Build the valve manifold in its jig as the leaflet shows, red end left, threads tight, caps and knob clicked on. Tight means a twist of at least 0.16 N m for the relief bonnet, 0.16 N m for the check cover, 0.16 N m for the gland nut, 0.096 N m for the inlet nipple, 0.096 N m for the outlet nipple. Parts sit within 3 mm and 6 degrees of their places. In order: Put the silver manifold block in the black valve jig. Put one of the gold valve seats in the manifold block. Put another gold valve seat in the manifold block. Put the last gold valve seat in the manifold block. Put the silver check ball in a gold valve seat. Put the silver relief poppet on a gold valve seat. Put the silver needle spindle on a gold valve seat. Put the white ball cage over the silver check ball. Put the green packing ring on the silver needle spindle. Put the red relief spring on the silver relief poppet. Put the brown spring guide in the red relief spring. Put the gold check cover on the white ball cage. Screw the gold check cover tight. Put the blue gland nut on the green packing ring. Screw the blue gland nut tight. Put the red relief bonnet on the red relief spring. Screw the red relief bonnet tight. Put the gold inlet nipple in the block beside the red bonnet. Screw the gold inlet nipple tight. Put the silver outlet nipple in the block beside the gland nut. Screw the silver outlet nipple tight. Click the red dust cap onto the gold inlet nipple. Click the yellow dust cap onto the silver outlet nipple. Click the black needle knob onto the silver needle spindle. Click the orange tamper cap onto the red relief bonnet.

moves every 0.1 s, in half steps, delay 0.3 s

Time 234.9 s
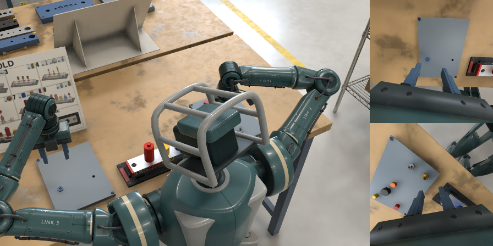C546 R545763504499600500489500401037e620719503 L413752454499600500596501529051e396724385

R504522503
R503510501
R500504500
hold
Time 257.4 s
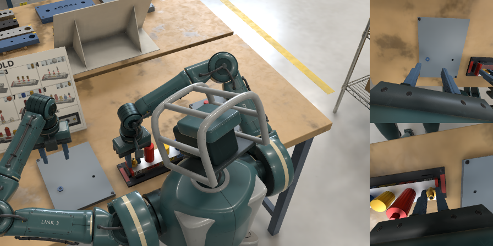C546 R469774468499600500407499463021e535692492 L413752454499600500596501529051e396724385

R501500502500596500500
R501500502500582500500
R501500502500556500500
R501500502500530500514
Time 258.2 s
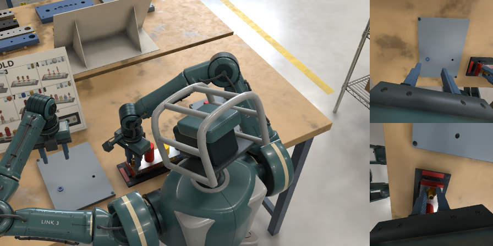C546 R469774468500600500422500563033e534683479 L413752454499600500596501529051e396724385

R500500500500454500500
R500500500500414500500
R499500498500396500500
R499500498500394500500
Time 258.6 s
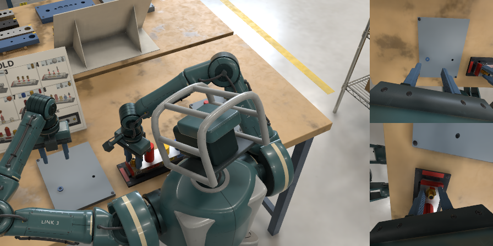C546 R469774468500600500414500552033e534684481 L413752454499600500596501529051e396724385

R500500500500392500500
R500500500500392500500
R500502500500392500500
R500502500500394500500
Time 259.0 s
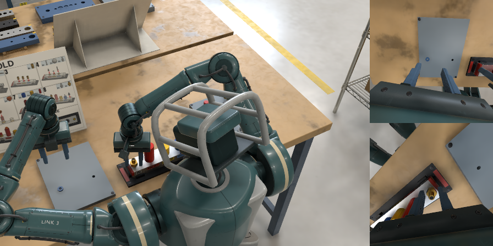C546 R469774468500600500403499475033e535691491 L413752454499600500596501529051e396724385

R500500500500394500500e497528526
R500500500500392500500
R500500500500392500500
R500500500500392500500
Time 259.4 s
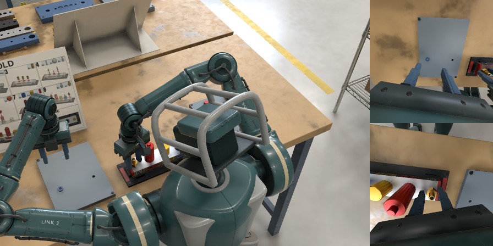C546 R469774468500600500459500409033e534698498 L413752454499600500596501529051e396724385

R499500498500392500500
R499500498500392500500
R500500500500392500500e498526514
R500500500500394500500
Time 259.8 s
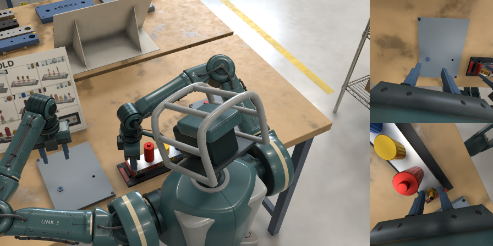C546 R469774468500600500528500404033e534705503 L413752454499600500596501529051e396724385

R502502499500392500500
R502500499500392500500
R500500500500392500500
R499500498500392500500e497522508
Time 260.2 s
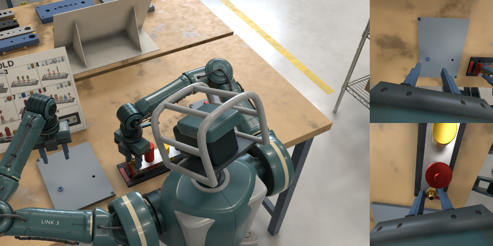C546 R469774468500600500589500454033e533711506 L413752454499600500596501529051e396724385

R500502500500392500500
R500500500500392500500
R500500500500392500500
R500500500499394498500
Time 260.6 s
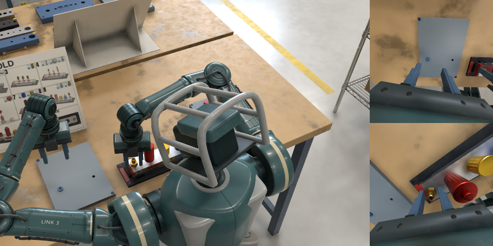C546 R469774468499600500595500532033e532717509 L413752454499600500596501529051e396724385

R500500500500392500500e495516503
R499500498500400500500
R500500500500438500500
R500502500500476500500
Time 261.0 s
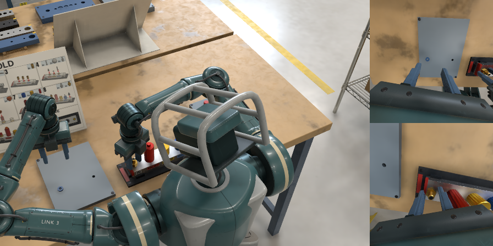C546 R469774469500600500542500591033e531722510 L413752454499600500596501529051e396724385

hold
R500500500500500500467
hold
hold
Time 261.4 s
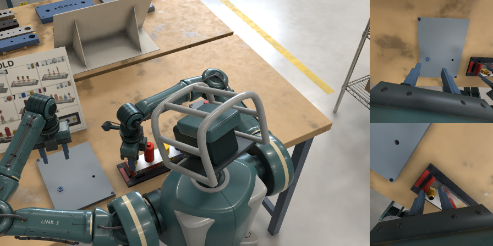C546 R469774468500600500515500599033e531723510 L413752454499600500596501529051e396724385

hold
hold
hold
R500500500500546500500
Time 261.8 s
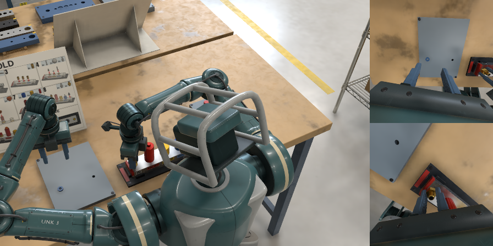C546 R469774469500600500515500599021e531723510 L413752454499600500596501529051e396724385

R500500500500590500500
R500500500500608500500
R500500500500608500500e503474492
R500500500500608500500
R500500500500608500500
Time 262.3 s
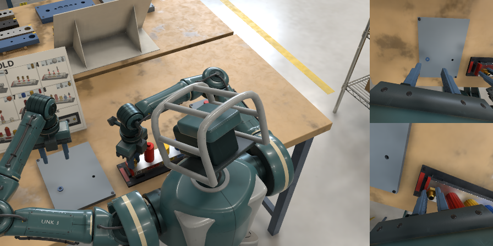C546 R469774468500600500563500578021e532721510 L413752454499600500596501529051e396724385

R500500500500610500500
R500500500500610500500
R501500502499608498500e504472489
R501500502499608498500
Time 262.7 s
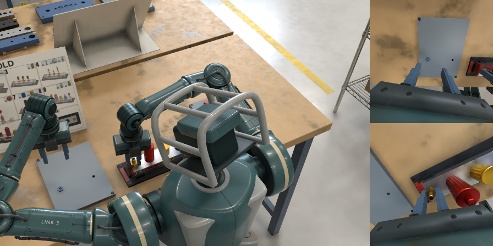C546 R469774468499600500600501497021e532716508 L413752454499600500596501529051e396724385

R501500502500610500500
R501500502500610500500
R501500502499608498500e503468483
R501500502499608498500
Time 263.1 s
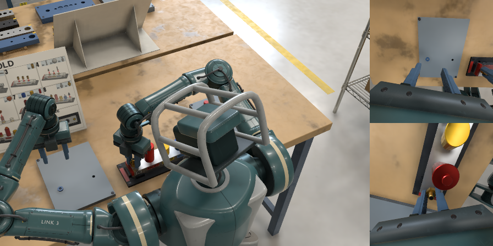C546 R469774468499600500574500433021e533710506 L413752454499600500596501529051e396724385

R503500501500610500500
R503500501500610500500
R503500501499608498500
R501500502499608498500e501464470
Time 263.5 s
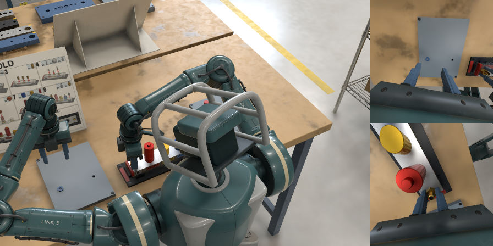C546 R469774468499600500502500400021e534703502 L413752454499600500596501529051e396724385

R501500502500608500500
R501500502500608500500
R501500502499610498500
R501500502500610500500
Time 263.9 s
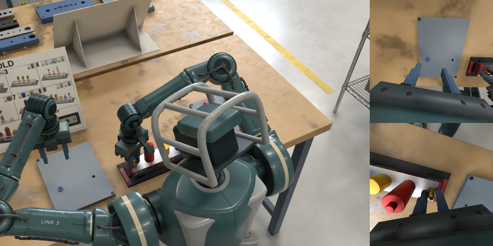C546 R469774468499600500423499437021e534696496 L413752454499600500596501529051e396724385

R501500502500608500500
R501500502500606500500
R501500502500598500500
R501500502500582500500
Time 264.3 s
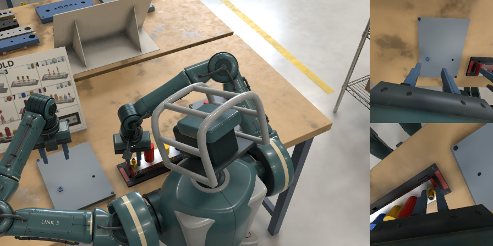C546 R469774468500600500400500502021e534689489 L413752454499600500596501529051e396724385

R501500502500556500500
R501500502500530500514
R501500502500512500512
hold
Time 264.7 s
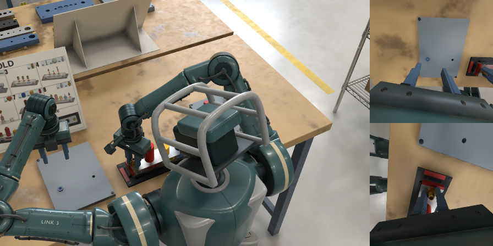C546 R469774468500600500419500558021e534684482 L413752454499600500596501529051e396724385

hold
R500500500500492500500
R500500500500454500500
R499500498500414500500
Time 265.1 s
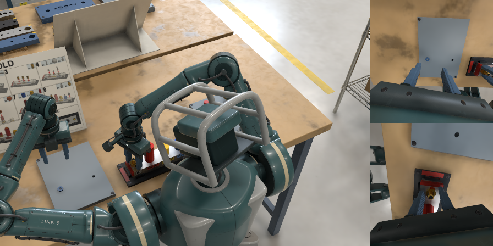C546 R469774468500600500422500563035e534684481 L413752454499600500596501529051e396724385

R500500500500396500500
R500500500500394500500
R500500500500392500500
R499500498500392500500
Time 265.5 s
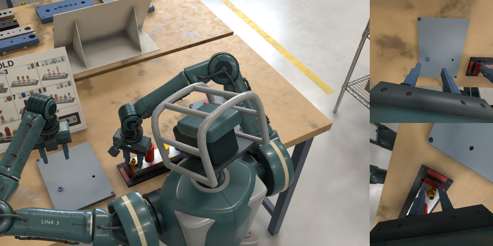C546 R469774468500600500401500515033e534688488 L413752454499600500596501529051e396724385

R500500500500392500500e499530530
R500500500500392500500
R500500500500392500500
R500500500500394500500
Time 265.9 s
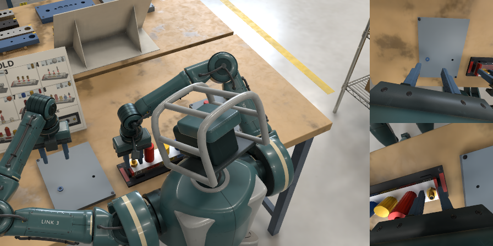C546 R469774468500600500421500439033e534695496 L413752454499600500596501529051e396724385

R500500500500394500500
R499502498500392500500
R499502498500392500500e497528517
R500500500500392500500
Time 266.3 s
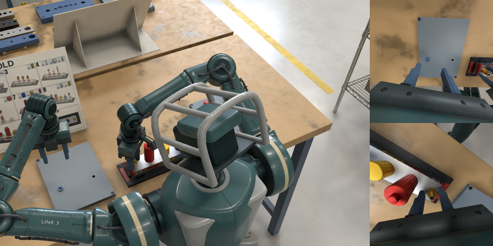C546 R469774469500600500488500401033e534703502 L413752454499600500596501529051e396724385

R500500500500392500500
R500500500500392500500
R500500500500392500500
R502500499500392500500e498522510
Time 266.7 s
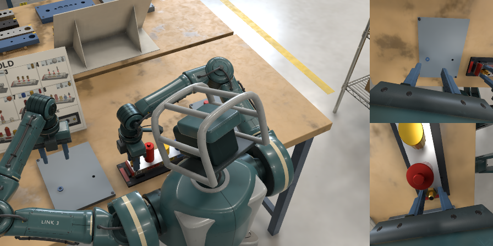C546 R469774468500600500564500423033e533709505 L413752454499600500596501529051e396724385

R502500499500392500500
R499500498500392500500
R500502500500392500500
R500502500499392498500
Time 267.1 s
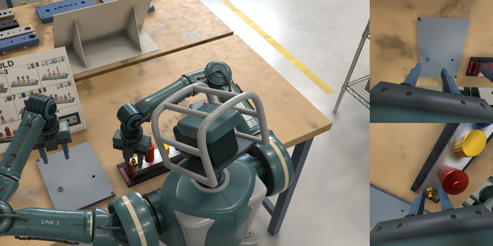C546 R469774468500600500600500503033e533715508 L413752454499600500596501529051e396724385

R500500500500392500500e496518504
R499500498500392500500
R500500500500392500500
R500500500500400500500
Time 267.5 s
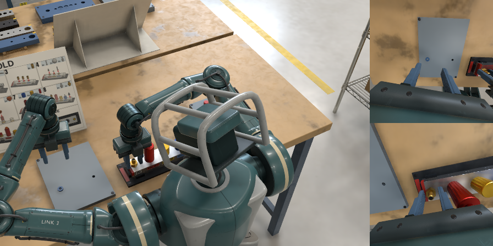C546 R469774468500600500574500567033e532720509 L413752454499600500596501529051e396724385

R500500500500438500500
R500500500500478500500
hold
R500500500500500500467
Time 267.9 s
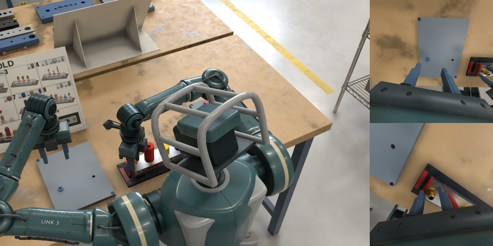C546 R469774468500600500517500599033e531724510 L413752454499600500596501529051e396724385

hold
hold
hold
hold
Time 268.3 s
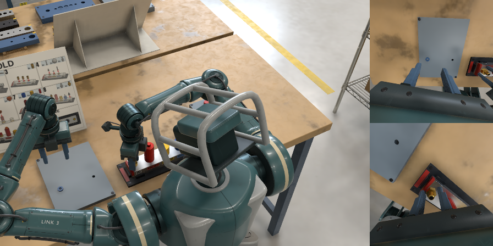C546 R469774469500600500515500599022e531724510 L413752454499600500596501529051e396724385

hold
R500500500500546500500
R500500500500594500500
R500500500500612500500e504474494
R500500500500612500500
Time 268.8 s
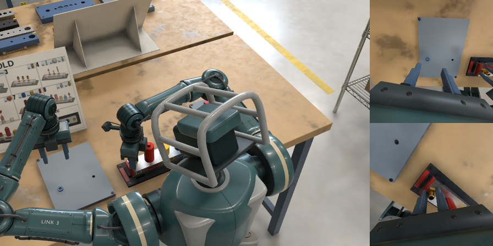C546 R469774469500600500519500598021e531724510 L413752454499600500596501529051e396724385

R500500500500612500500
R500500500500612500500
R500500500500612500500e505472491
R501500502500612500500
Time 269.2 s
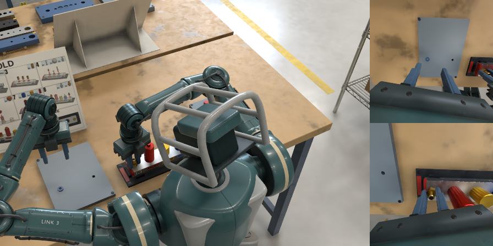C546 R469774468500600500585500553021e532719509 L413752454499600500596501529051e396724385

R501500502499612498500
R501500502499612498500
R501500502500612500500
R501500502500612500500e504466485
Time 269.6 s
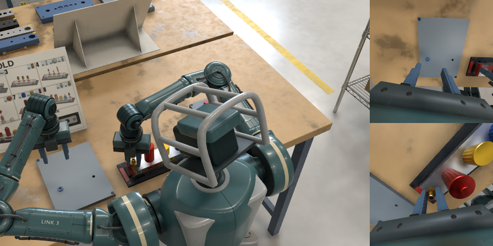C546 R469774468499600500596500473021e533713507 L413752454499600500596501529051e396724385

R503500501499612498500
R503500501500612500500
R503500501500612500500
R503500501499612498500e504466476
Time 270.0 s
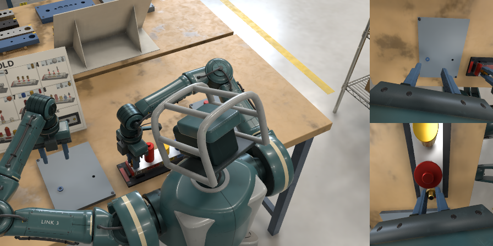C546 R469775468499600500535500406021e533707504 L413752454499600500596501529051e396724385

R503500501499612498500
R503500501500612500500
R503500501500612500500
R503500501499612498500
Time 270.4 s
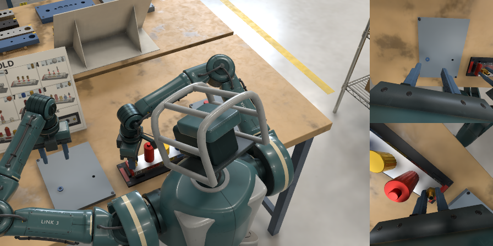C546 R469775468499600500463500407021e534700499 L413752454499600500596501529051e396724385

R503500501499612498500
R501500502500608500500e500464460
R501500502500592500500
R501500502500572500500
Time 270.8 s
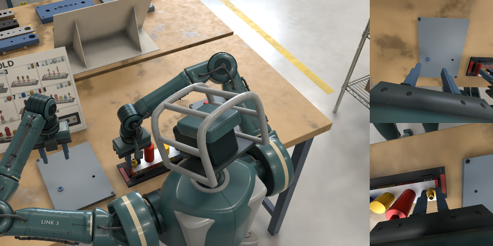C546 R469775468500600500406500465021e534693493 L413752454499600500596501529051e396724385

R501500502500550500500
R501500502500534500500
R501500502500518500500
hold
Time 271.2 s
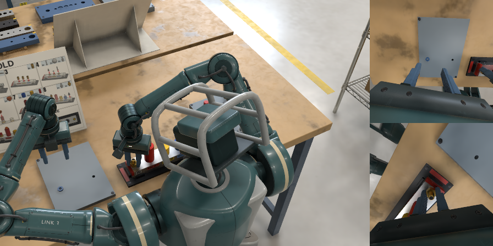C546 R469775468500600500404500526021e534688486 L413752454499600500596501529051e396724385

hold
R501500502500504500514
R501500502500504500512
hold
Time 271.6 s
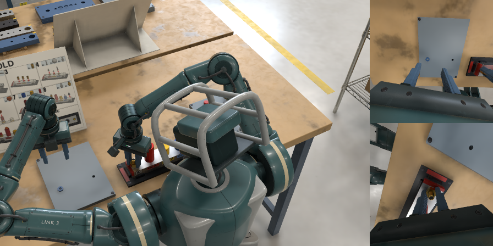C546 R469775468500600500407500536021e534687486 L413752454499600500596501529051e396724385

R499500498500500500500
hold
hold
hold
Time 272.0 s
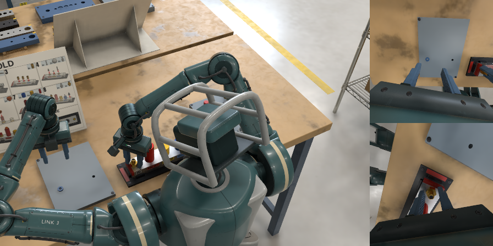C546 R469775468500600500407500537033e534687485 L413752454499600500596501529051e396724385

R500494500
R500484500
R500462500
R503438501500498500500
R509414505500494500500
R519402511500488500500
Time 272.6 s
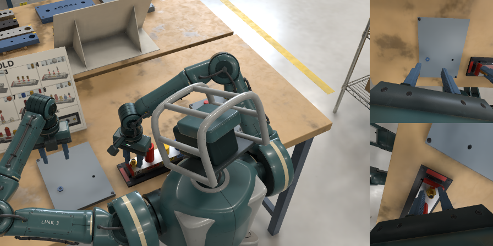C546 R469772468500600500407500537033e535686485 L413752454499600500596501529051e396724385

R538404519500478500500
R556414528500466500500
R573434535499456498500
R584452539499450498500
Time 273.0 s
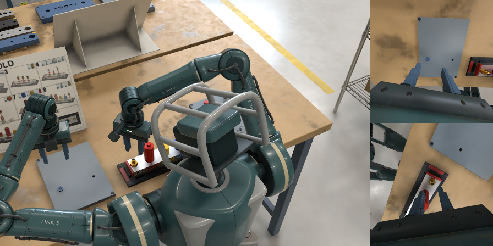C546 R472753470499600500405499531033e546681486 L413752454499600500596501529051e396724385

R590470542500446500500
R594482545502442499500
R595494547501442497500e593530539
R595504547499442498500e594538536
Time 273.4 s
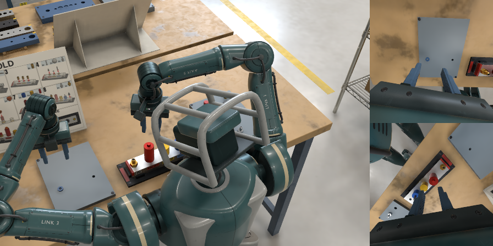C546 R488740478499600500400499498033e565682494 L413752454499600500596501529051e396724385

R594514545499442498500e595548534
R594520545500442500500e592554528
R593524543502444499500
R593528543501444497500
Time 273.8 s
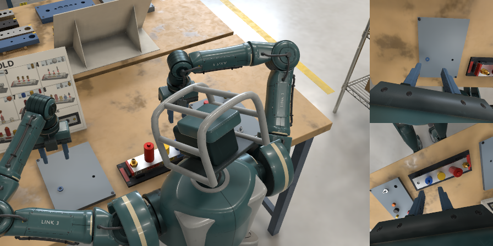C546 R509739488499600500410499456033e585690502 L413752454499600500596501529051e396724385

R591534544501444497500
R591540544499444498500
R587544542499446498500
R585548541500448500500
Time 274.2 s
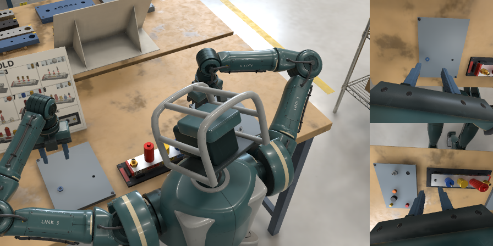C546 R529745497499600500437500423033e605705506 L413752454499600500596501529051e396724385

R581554538502450499500
R576560536501454497500
R560560531499462498500
R545558523500472500500
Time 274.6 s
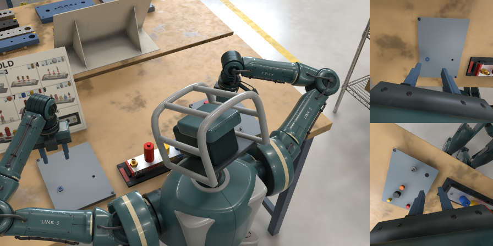C546 R550756507499600500476500403033e622722502 L413752454499600500596501529051e396724385

R527548514502482499500
R514536506
R505520502500498500500
R500510500
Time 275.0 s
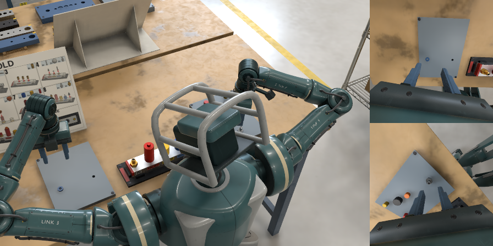C546 R560768512499600500497500400033e631733496 L413752454499600500596501529051e396724385

hold
hold
hold
hold
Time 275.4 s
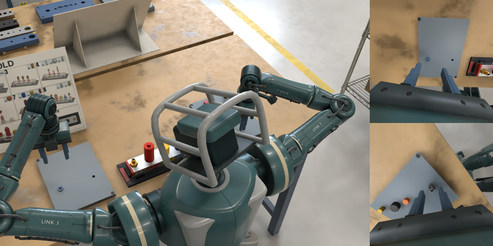C546 R561772512499600500499500400033e632734496 L413752454499600500596501529051e396724385

hold
R500504500
R500510500
R502522499
R502532499
R500532500
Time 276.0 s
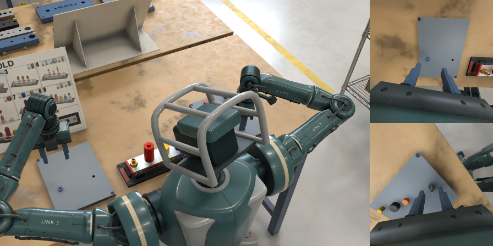C546 R561773512500600500499500400033e632735495 L413752454499600500596501529051e396724385

R500526500
R499518498
R500510500
hold
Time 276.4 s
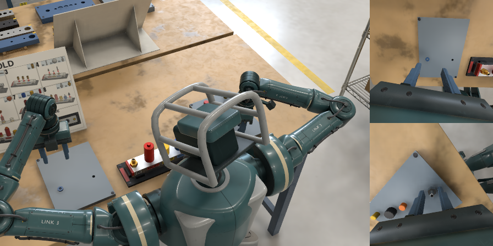C546 R561779512500600500499500400033e633737495 L413752454499600500596501529051e396724385

hold
R500500500500500500467
hold
hold
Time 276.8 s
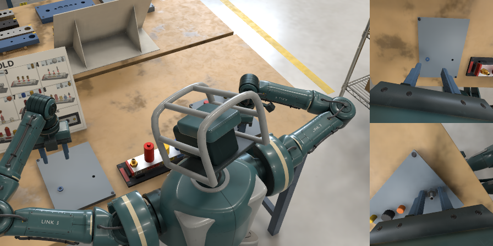C546 R561780512500600500499500400033e633737494 L413752454499600500596501529051e396724385

hold
hold
hold
hold
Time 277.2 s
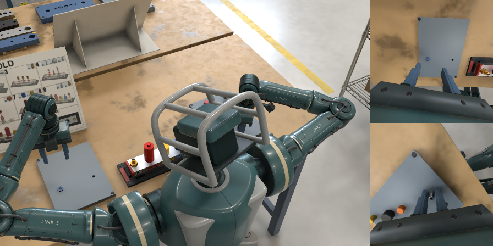C546 R561780512500600500499500400018e633737494 L413752454499600500596501529051e396724385

hold
R500494500
R497486499500498500500
R492466497500490500500
R487450495500480500500e486470512
R470450488500458500500e477458520
R455456482500436500500e464458531
